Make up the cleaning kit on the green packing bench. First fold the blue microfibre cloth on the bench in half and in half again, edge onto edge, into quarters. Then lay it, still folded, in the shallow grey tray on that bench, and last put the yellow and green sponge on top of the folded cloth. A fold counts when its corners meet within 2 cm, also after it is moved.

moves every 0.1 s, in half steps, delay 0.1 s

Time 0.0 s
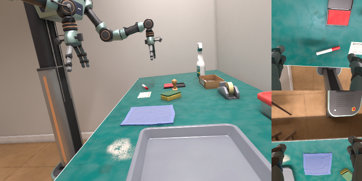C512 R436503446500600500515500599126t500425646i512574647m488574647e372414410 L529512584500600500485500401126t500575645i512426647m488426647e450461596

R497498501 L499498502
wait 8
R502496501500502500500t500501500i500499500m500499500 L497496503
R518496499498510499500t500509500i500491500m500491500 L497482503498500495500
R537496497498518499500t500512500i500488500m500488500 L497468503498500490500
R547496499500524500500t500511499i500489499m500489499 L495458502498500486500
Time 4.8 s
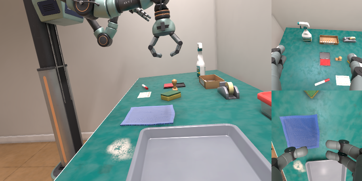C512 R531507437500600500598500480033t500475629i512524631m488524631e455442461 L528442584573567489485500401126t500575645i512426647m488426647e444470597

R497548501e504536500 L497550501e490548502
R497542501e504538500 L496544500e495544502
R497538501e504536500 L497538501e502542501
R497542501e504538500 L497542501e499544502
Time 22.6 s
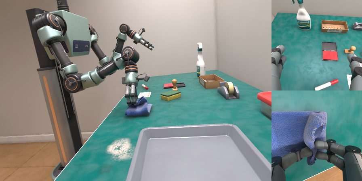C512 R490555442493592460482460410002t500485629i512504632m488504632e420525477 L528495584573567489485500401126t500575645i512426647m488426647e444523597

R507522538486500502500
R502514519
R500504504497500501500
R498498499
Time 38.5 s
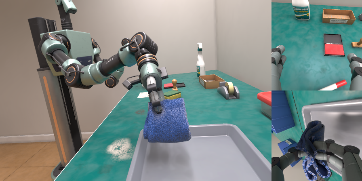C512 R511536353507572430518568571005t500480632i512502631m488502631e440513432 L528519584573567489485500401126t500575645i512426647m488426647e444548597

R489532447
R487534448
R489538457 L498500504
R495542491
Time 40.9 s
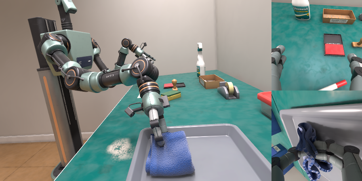C512 R511556352508575434518564575005t500480632i512502631m488502632e439517433 L528520584573567489485500401126t500575645i512426647m488426647e444548597

R500498513
hold
hold
hold
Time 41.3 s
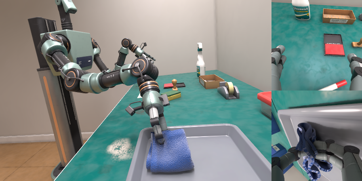C512 R511556355508575434518564575005t500480632i512502631m488502632e438518434 L528520584573567489485500401126t500575645i512426647m488426647e444548597

hold
Rt500509494i500499498m500498497
Rt500501497i500512500m500511499
Rt500496498i500521500m500520499
Rt500494499i500520500m500519499
Rt500494499i500514499m500515499
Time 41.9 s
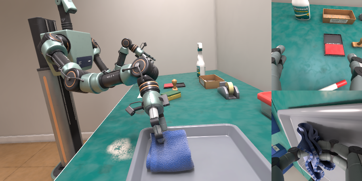C512 R511556355508575434518564575016t500479630i512512631m488512631e438518434 L528520584573567489485500401126t500575645i512426647m488426647e444548597

Rt500497500i500506500m500506500
Rt500499500i500501500m500501500
Rt500501500
hold
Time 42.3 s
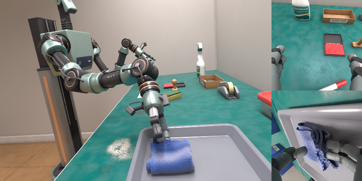C512 R511556355508575434518564575034t500474630i512525631m488525630e438518434 L528520584573567489485500401126t500575645i512426647m488426647e444548597

hold
hold
R501490522504500502500
R503480541506500501500
R505460546514500498500
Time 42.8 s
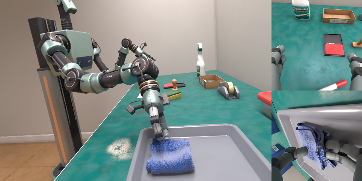C512 R512555357508576436518563576032t500475629i512524631m488524630e438518434 L528520584573567489485500401126t500575645i512426647m488426647e444548597

R504444539523498497500
R503436528526498496500
R501444518523498497500
R498464508
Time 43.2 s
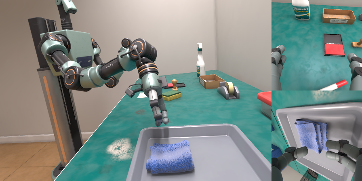C512 R513545365510584447518551584032t500475629i512524631m488524630e439516433 L528520584573567489485500401126t500575645i512426647m488426647e444548597

R498484504506500501500
hold
hold
hold
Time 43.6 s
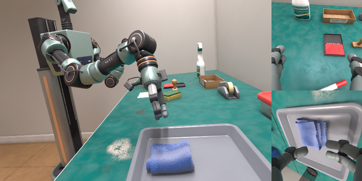C512 R513542365510587451518547587032t500475629i512524631m488524630e440513431 L528520584573567489485500401126t500575645i512426647m488426647e444548597

hold
hold
R497498501
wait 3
R495508491506498496500t500496500i500504500m500504500
R493520481512498492500
R490530473518498490500m500503500
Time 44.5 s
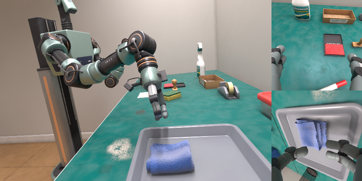C512 R513543365511587453518545587034t500474629i512525631m488525630e440513431 L528520584573567489485500401126t500575645i512426647m488426647e444548597

R489534471521496492500
R490534469521496492500
R491532472519496491500
R491536481517498492500
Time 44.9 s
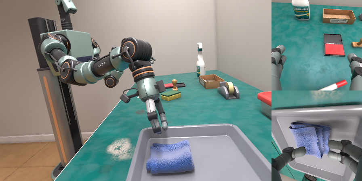C512 R511551359517592465518532593040t500471629i512528631m488528631e438508427 L528519584573567489485500401126t500575645i512426647m488426647e444548597

R493536490511498494500
R498530499505498498500
R500520500503498499500
R499510502
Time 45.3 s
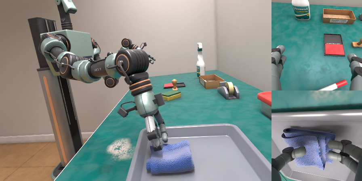C512 R510558355521594474518523596040t500471629i512528631m488528631e440503425 L528520584573567489485500401126t500575645i512426647m488426647e444548597

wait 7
R498496504
hold
hold
Rt500507500i500495500m500495500
